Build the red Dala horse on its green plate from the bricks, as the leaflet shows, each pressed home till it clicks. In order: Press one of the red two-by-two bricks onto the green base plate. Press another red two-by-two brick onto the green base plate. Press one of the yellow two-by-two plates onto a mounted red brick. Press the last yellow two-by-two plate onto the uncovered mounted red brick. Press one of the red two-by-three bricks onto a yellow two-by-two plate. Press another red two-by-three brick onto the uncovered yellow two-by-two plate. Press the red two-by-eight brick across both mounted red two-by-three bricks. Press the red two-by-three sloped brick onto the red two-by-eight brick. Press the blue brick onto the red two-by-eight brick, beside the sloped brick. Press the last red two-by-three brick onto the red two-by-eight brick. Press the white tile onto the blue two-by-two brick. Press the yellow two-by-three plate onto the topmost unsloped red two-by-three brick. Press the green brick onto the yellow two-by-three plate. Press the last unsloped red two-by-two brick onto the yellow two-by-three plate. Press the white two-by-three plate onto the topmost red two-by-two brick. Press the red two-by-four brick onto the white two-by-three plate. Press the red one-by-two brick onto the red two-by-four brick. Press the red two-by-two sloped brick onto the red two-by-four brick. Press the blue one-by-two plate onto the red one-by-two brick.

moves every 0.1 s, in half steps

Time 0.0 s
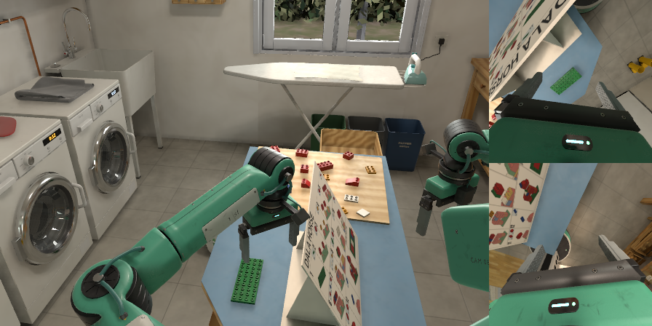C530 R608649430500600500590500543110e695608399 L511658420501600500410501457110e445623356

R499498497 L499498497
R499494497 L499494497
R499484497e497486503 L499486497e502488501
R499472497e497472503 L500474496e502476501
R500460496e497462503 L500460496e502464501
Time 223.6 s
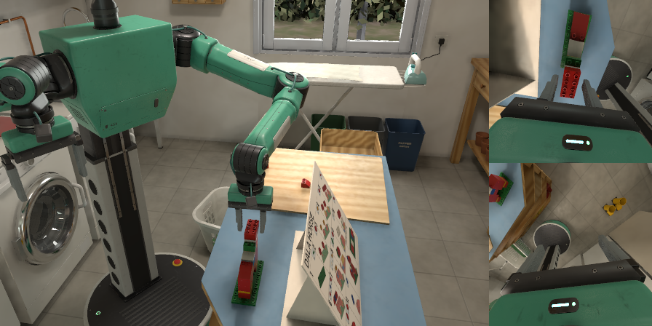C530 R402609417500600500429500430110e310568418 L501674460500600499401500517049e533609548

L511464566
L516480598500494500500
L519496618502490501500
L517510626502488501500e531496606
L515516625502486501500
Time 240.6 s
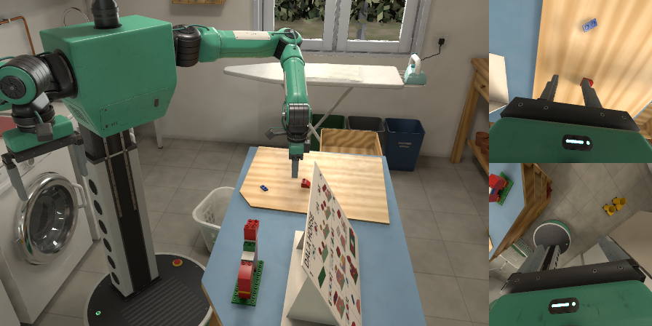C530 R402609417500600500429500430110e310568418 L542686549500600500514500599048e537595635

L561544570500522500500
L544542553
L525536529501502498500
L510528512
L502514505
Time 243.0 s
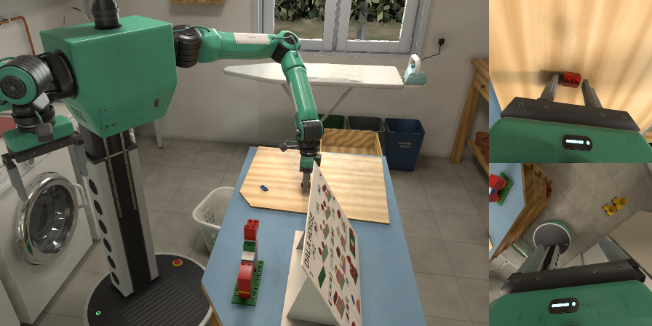C530 R402609417500600500429500430110e310568418 L554706561500600500524500597048e536599636

L497506501
hold
hold
L499498502500500500460
L499498502500500500460
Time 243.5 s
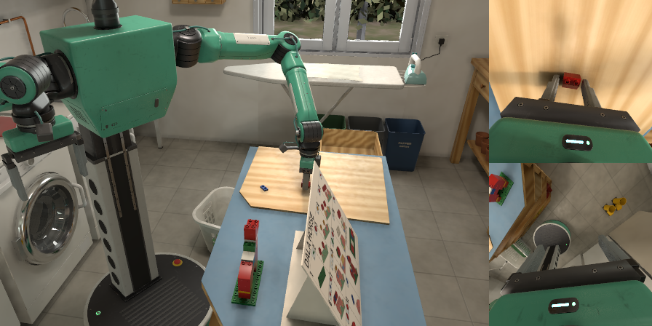C530 R402609417500600500429500430110e310568418 L554707561500600500524500597045e536599636

L499498502500500500460
L497498501500500500490
L497498501500500500490
L497498501500500500490
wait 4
L500480500
L498458499
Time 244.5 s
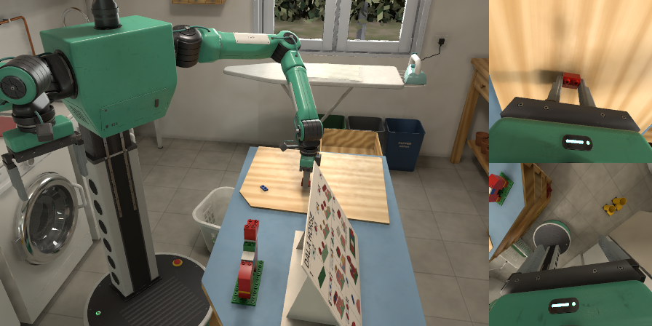C530 R402609417500600500429500430110e310568418 L554704560500600501524499597031e536599636

L487438489500496500500
L473426475500490500500
L453426450500478500500
L433432428500464500500
L423442415500454500500
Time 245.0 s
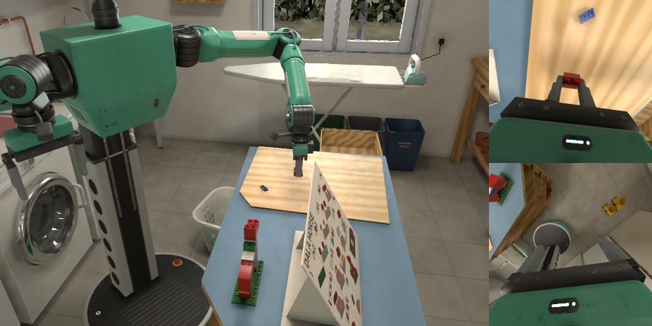C530 R402609418500600500429500430110e310568418 L542686548500600500504500600031e536596636

L419448414500448500500e527508433
L419448414500442500500e529504423
L419450414498438499500
L423452409498434499500
L430456403500432500500
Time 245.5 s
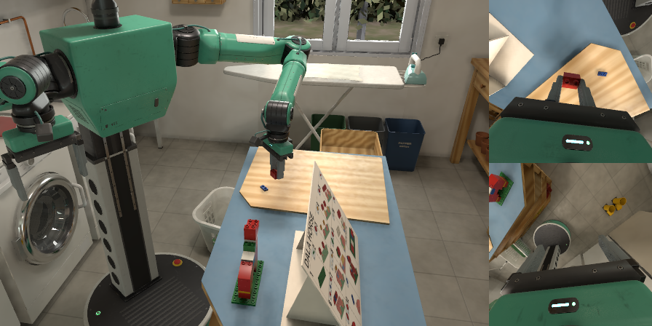C530 R402609418500600500429500430110e310568418 L521673524500600500449500586031e543598615

L439460396500432500500
L447466390498434499500e509508373
L454472384498436499500e502506370
L462474381498440499500e493508371
L463480381498444499500e483510374
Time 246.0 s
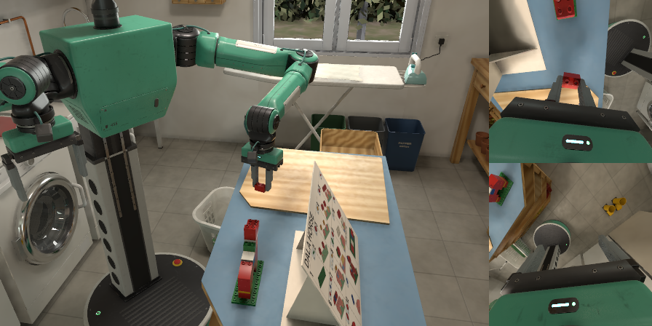C530 R402609417500600500429500430110e310568418 L508665493500600501410499544031e545601581

L465486382498450499500e476508378
L470498386498462499500
L477512395498472499500
L484526419498484499500
L490534447
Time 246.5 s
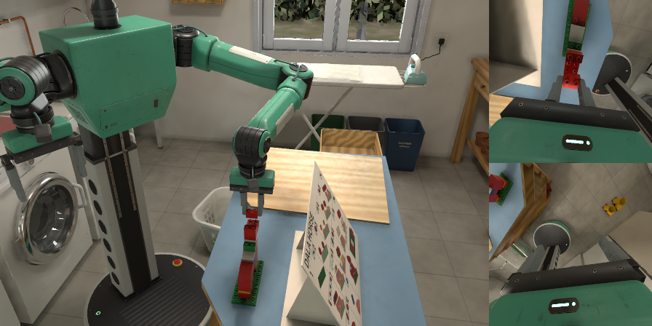C530 R402609417500600500429500430110e310568418 L502667467500600501402500518031e537604553

L497528473
L502518490
L501508498
hold
hold
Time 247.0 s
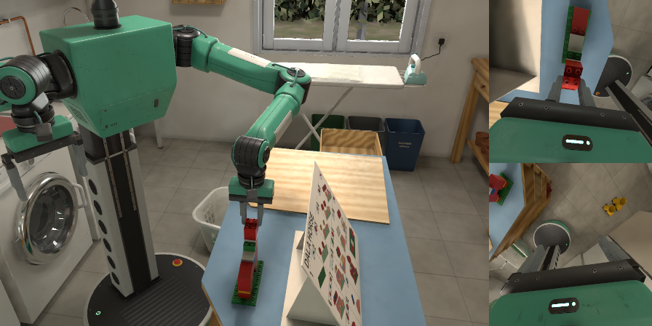C530 R402609417500600500429500430110e310568418 L501672462500600500402500518031e534606549

hold
hold
hold
L502498507
hold
hold
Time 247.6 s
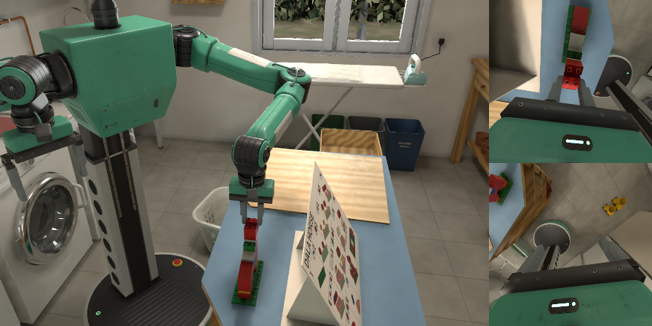C530 R402609417500600500429500430110e310568418 L501671463500600500402500518031e535606550

L500498504
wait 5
L498498499
L497500497
L497500497
L498500499
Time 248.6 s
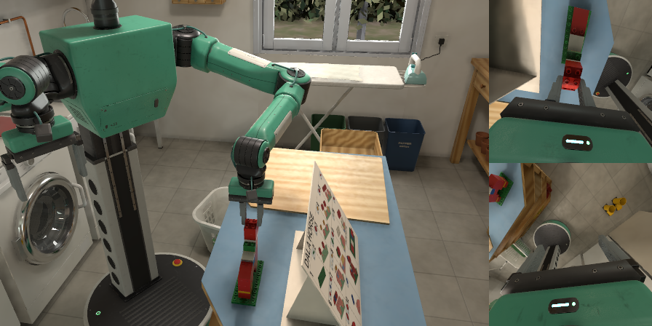C530 R402609417500600500429500430110e310568418 L501672462500600500402500518031e534606549

L499500502
L501502503
L501502503
L499504504
L499506504
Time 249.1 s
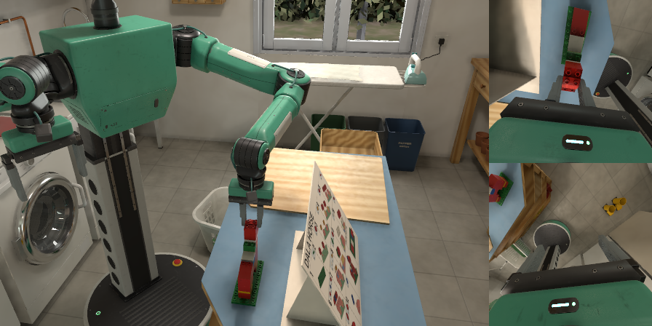C530 R402609417500600500429500430110e310568418 L501672462500600500402500518031e534607549

L499510504
L499514504
L499518502
hold
hold
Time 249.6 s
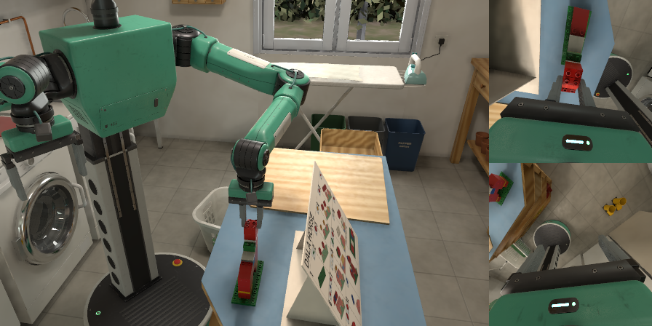C530 R402609418500600500429500430110e310568418 L501673462500600500402500518031e534607549

hold
L500508504
L500502504
L499500504
L499498504500500500518
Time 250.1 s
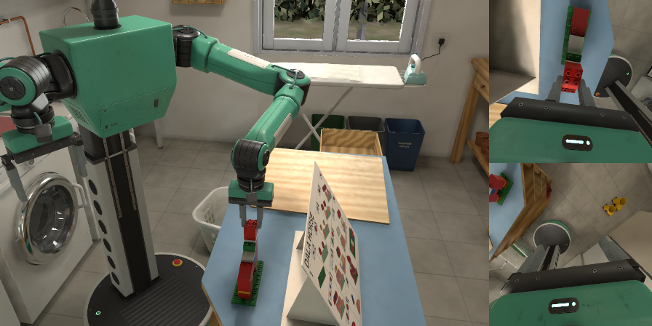C530 R402609417500600500429500430110e310568418 L501673462500600500402500518031e534607549

hold
hold
hold
L501496503
L501480503
L503462510
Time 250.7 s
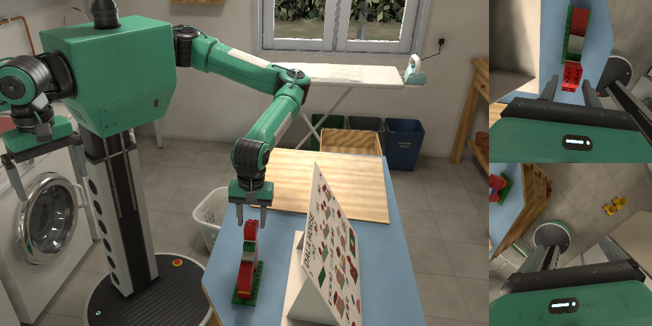C530 R402609417500600500429500430110e310568418 L501673462500600500402500518049e534607549

L506458536500504500500
L510464570500510500500
L518486601500518500500
L519506620500524500500
L519524627500532500500
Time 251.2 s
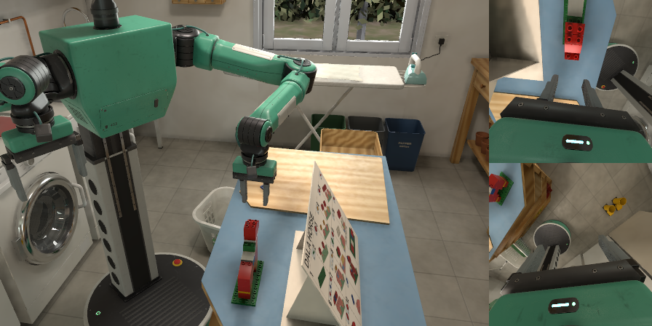C530 R402609417500600500429500430110e310568418 L504666478500600500404500527049e542603567

L517534626502536501500
L515540623502538501500
L514540623502540501500
L514542623500542500500
L514542623500542500500e494490613
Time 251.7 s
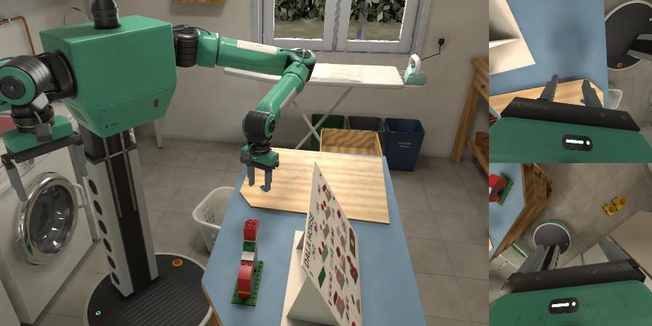C530 R402609417500600500429500430110e310568418 L509677514500600499421501562049e545604599

L514542623502538501500
L514540621502536501500
L514542621502532501500
L514544616500526500500
L510544598500516500500
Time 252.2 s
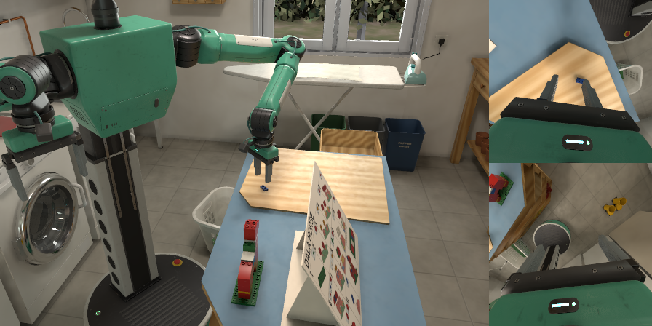C530 R402609417500600500429500430110e310568418 L513689546500600500445501583049e538601630

L507542571500508500500
L503536542
L501528520
L500516506
hold
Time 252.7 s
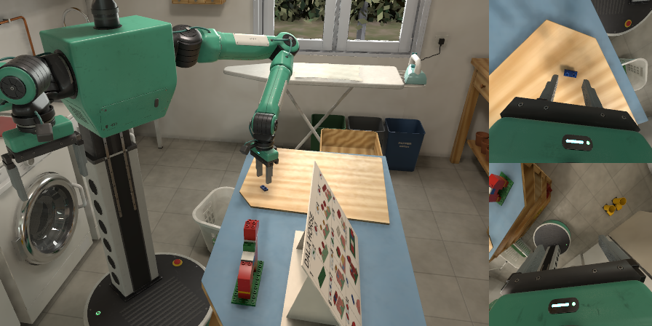C530 R402609417500600500429500430110e310568418 L514697556500600500448500585049e535600637

hold
hold
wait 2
L499500497
hold
hold
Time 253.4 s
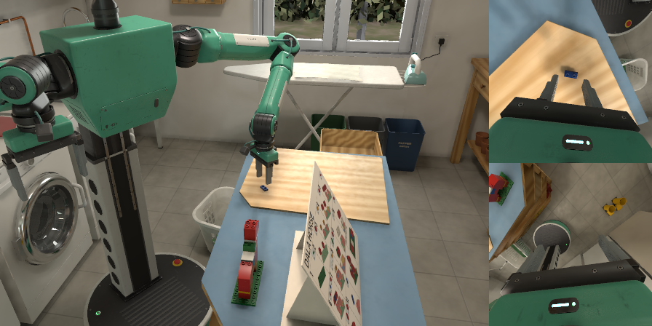C530 R402609417500600500429500430110e310568418 L514698556500600500448500585049e535601637

L499498502
hold
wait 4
L499510502501502503500
L499524504
L499530504
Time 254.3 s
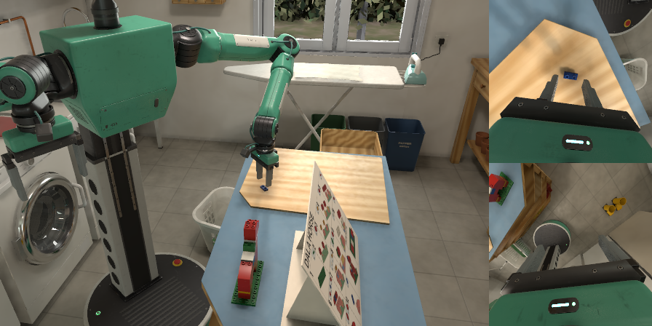C530 R402609417500600500429500430110e310568418 L514701556499600500448499586049e535602636

L499530502e506508483
L499528502
L499522502
L497514501
L497506501
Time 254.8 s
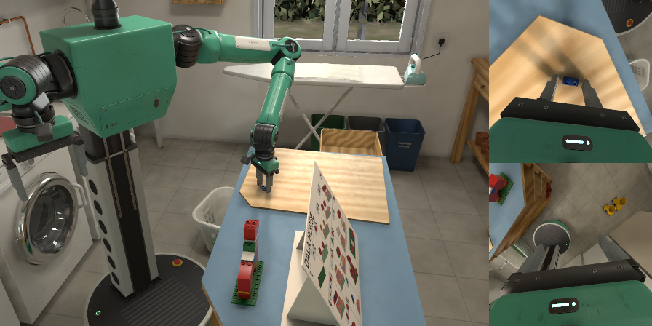C530 R402609417500600500429500430110e310568418 L514707556499600500448499586049e536604633

hold
L499500502
L499498502500500500460
L499498502500500500460
L499498502500500500461
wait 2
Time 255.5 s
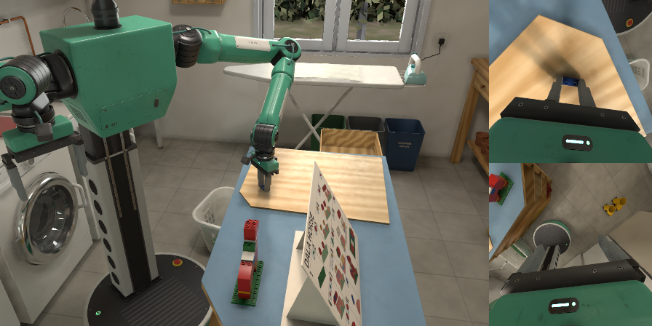C530 R402609417500600500429500430110e310568418 L514707557499600500448499586031e536604633

hold
L498480499
L499458497
L497438486501498498500
L494424466501494498500
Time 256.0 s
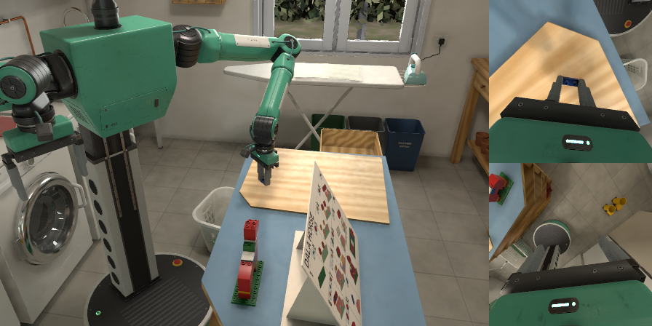C530 R402609418500600500429500430110e310568418 L514697554500600500447500585031e536601635

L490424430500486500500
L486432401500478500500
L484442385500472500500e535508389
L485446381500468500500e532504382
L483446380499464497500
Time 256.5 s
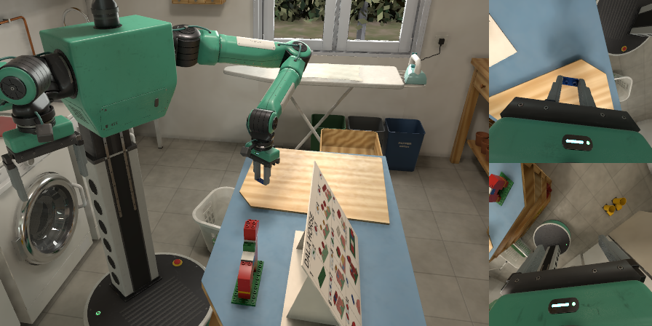C530 R402609417500600500429500430110e310568418 L510680526499600501428499570031e543602613

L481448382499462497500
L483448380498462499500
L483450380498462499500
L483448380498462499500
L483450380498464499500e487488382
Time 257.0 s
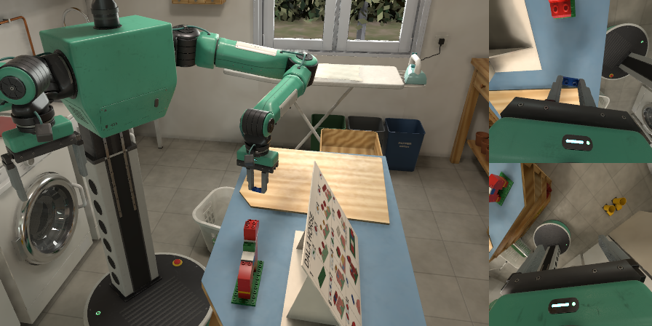C530 R402609417500600500429500430110e310568418 L506667493500600501408500540031e544603581

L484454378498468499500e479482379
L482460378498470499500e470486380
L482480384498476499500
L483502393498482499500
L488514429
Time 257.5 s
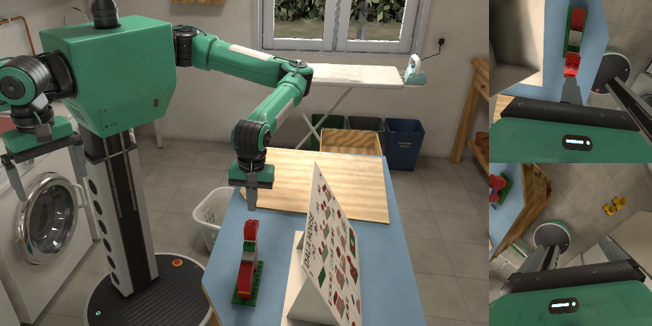C530 R402609417500600500429500430110e310568418 L501661462500600501402500518000e536601551

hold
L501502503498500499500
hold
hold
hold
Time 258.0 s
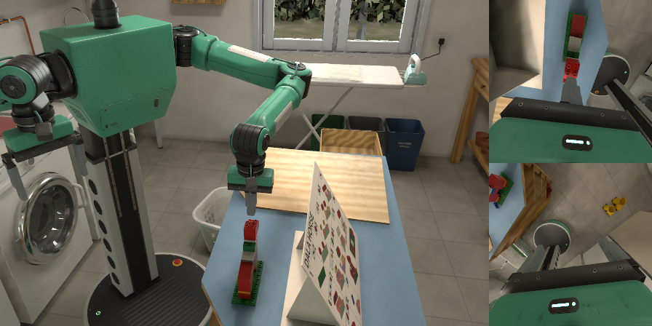C530 R402609417500600500429500430110e310568418 L501662461500600500402500518000e535601548

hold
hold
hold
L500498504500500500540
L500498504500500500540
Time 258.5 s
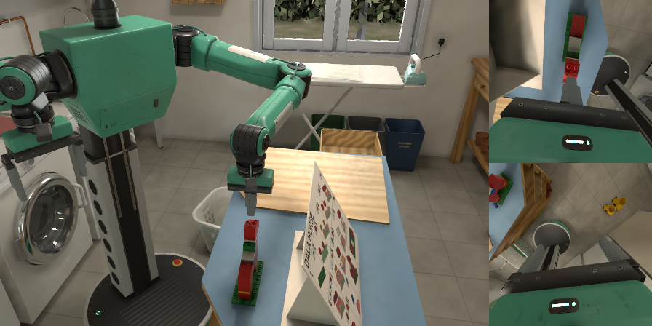C530 R402609417500600500429500430110e310568418 L501662461500600500402500518000e535601548

L499498502500500500540
L499498502500500500540
L499498502500500500540
L500498504500500500523
hold
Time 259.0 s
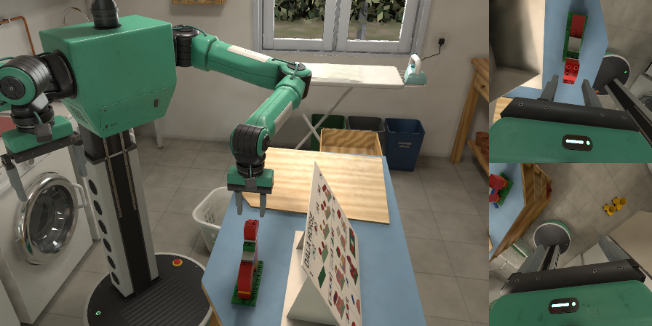C530 R402609417500600500429500430110e310568418 L501662461500600501402500518048e534601547

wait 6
L500498504
hold
L499498504
L499498504
hold
L496498509500506500500
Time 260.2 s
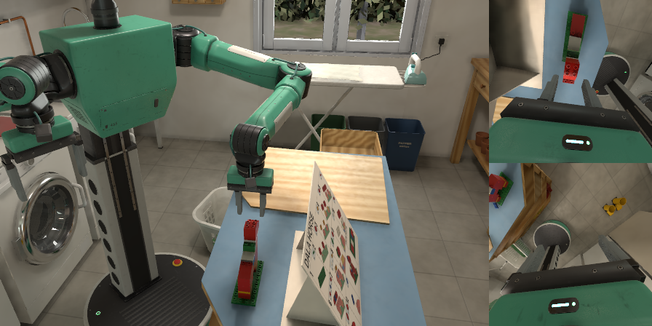C530 R402609417500600500429500430110e310568418 L500662461500600501402500519048e535601548

L491498514500512500500
L486498520498522499500
L482498525498530499500
L478498530497542497500
L475498531492554493500
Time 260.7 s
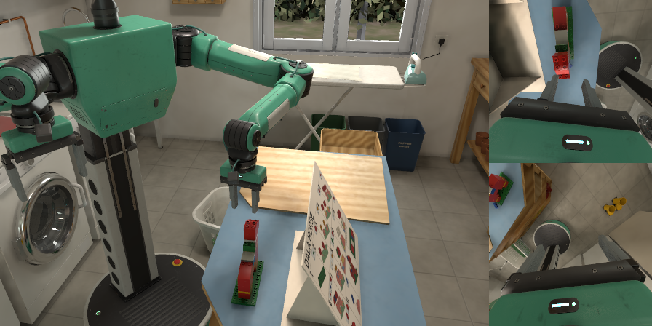C530 R402609417500600500429500430110e310568418 L496662467502600498411503546048e536601551

L475500531491562490500
L475500531492568488500
L477504532493572485500
L479510533494574483500
L482520530496576482500
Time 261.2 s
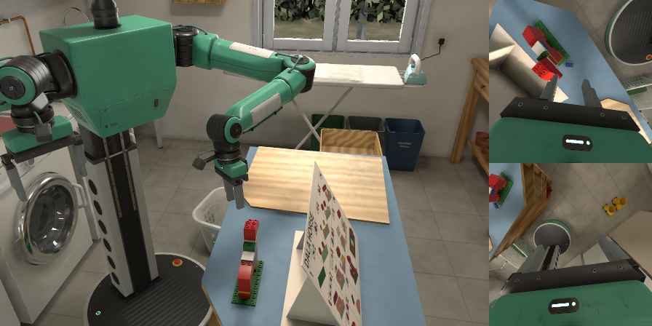C530 R402609417500600500429500430110e310568418 L490664474511598486459517590048e539599556

L490526526500578478500
L496532518500576477500
L502536511500574477500
L506536507501572475500e500488496
L512536502502570473500
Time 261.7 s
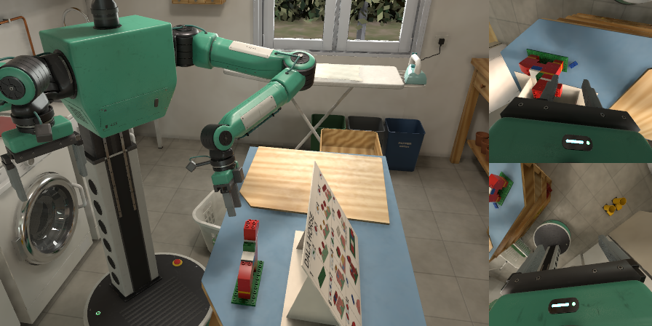C530 R402609417500600500429500430110e310568418 L490674477520595476531517594048e540597557

L513536499502564473500
L514538497504558474500
L515536495502552473500
L517536494501544475500
L517536496497530480500
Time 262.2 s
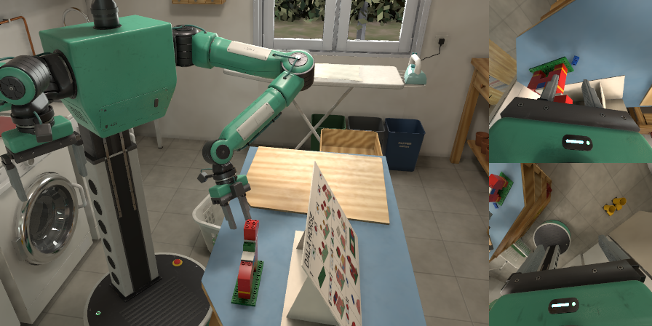C530 R402609417500600500429500430110e310568418 L494684475529589465574502568048e539596554

L515534495493516485500
L514534497490508486500
L514530497487502489500
L513528499489500494500
L511522500
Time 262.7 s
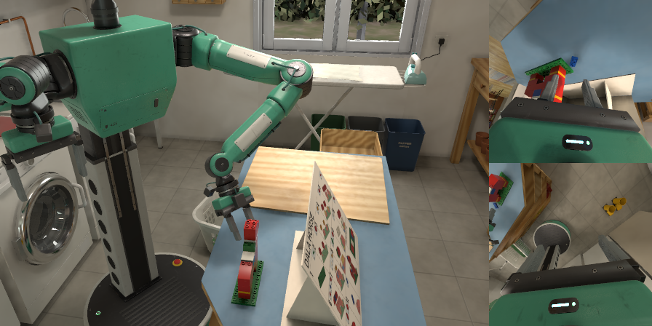C530 R402609417500600500429500430110e310568418 L498693474535583457577500563048e538602554

L506516500
L504510500
L502506501
hold
hold
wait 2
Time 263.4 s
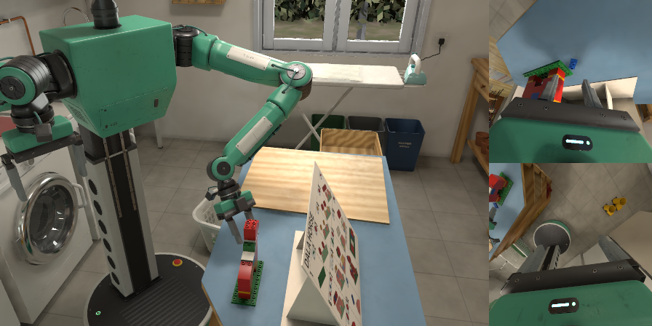C530 R402609417500600500429500430110e310568418 L499695473535583457577500563048e537604554

hold
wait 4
L501510503500502500477
L504524501498504499500
L504530501
L504528501501504498500
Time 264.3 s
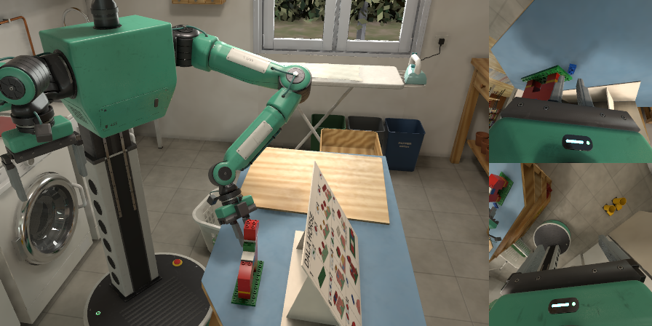C530 R402609417500600500429500430110e310568418 L499700473535583455579500562025e537607555

L502526501
L502524501
L504520500
L506518496
L504514495
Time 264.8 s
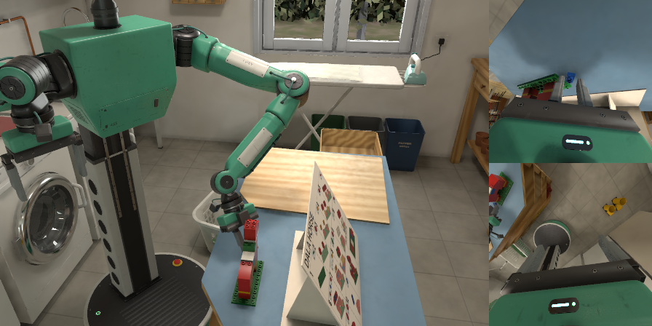C530 R402609417500600500429500430110e310568418 L501707472535583456579500561025e535610554

L503510499
L502504501
hold
hold
L501498503500502500475
hold
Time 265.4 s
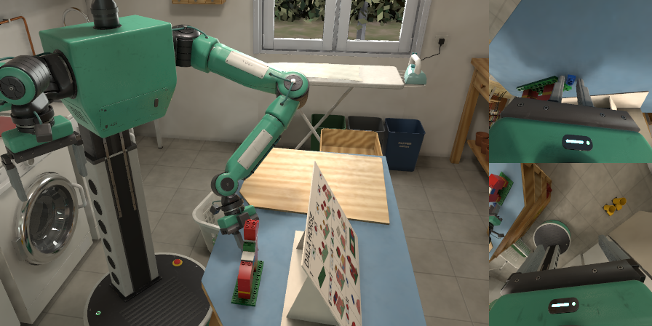C530 R402609417500600500429500430110e310568418 L501708472534583455580500560017e535611553

hold
L499498502
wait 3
L500494506
L500490511
L502486524500504500500e508486512
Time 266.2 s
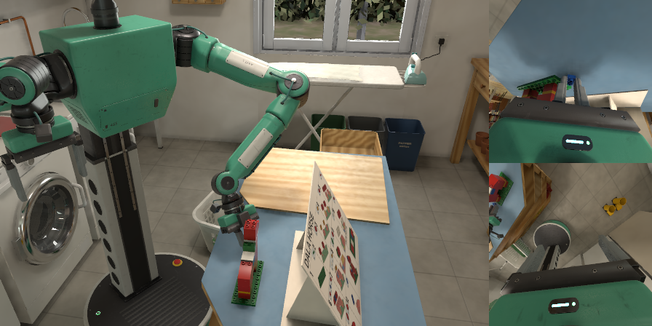C530 R402609417500600500429500430110e310568418 L501707472534583455580500560015e535610554

L502486539500510500500e516478525
L503490555500516500500
L502492563500520500500
L501496554500518500500
L501500537500512500500e513504545
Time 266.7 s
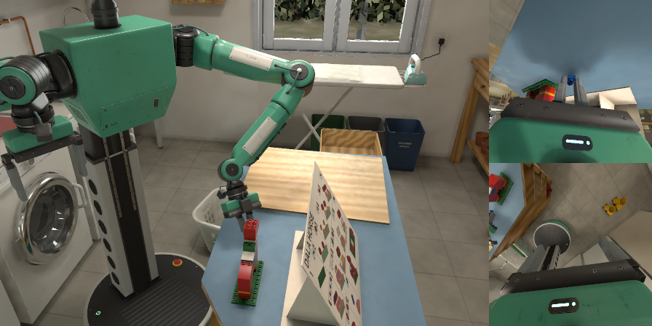C530 R402609417500600500429500430110e310568418 L502705485528583451588499548015e541605565

L501500526500508500500e508520548
L499502525500508500500e506532558
L492500522497510501500e497568588
L496500526497508501500e478610626
L500500523497508501500e457624631
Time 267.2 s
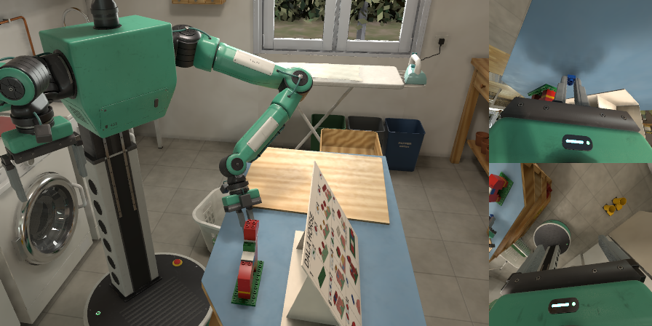C530 R402609417500600500429500430110e310568418 L501705491523583449591500541015e540620586

L501502520498506499500e441620617
L510504525499504497500e433602603
L515506529501504498500e455560575
L510504525499504497500e480518542
L502504518499504497500e486512527
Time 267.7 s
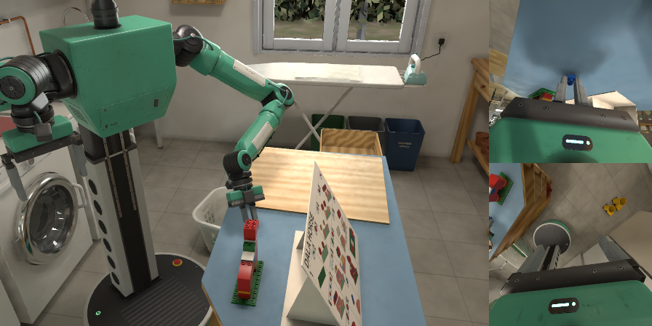C530 R402609417500600500429500430110e310568418 L503706497521583448593499536015e528640609

L495504513500504500500e463538535
R499498504 L499506515e445556543
L501504513e458540531
L500502506498500499518e481520512
Le494508500
